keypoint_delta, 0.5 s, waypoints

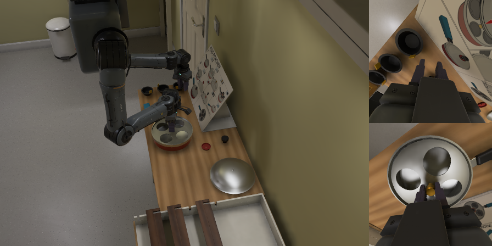R -76 1351 1353, 0 100 0, 10 0 99, 24. L -20 1359 1690, 0 100 0, 78 0 -62, 30. Base. Camera 1428, -1 70 72, 100 1 0

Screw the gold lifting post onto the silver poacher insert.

R501504498483499538512499462 L500499500 B500500500
